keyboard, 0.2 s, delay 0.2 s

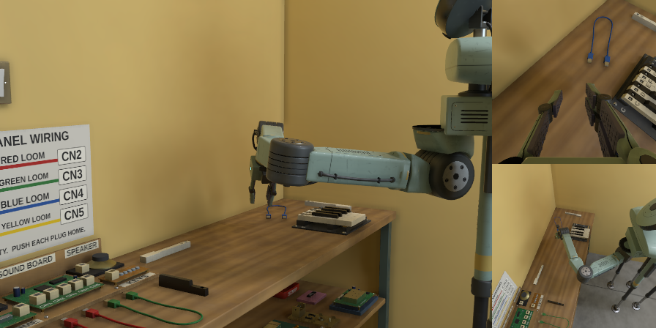R 45 341 1749, -9 83 55, 99 0 16, 40. Base. Camera 440, 0 14 99, 100 0 0

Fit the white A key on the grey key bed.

> a39 r1 s26 i2 e11 l1
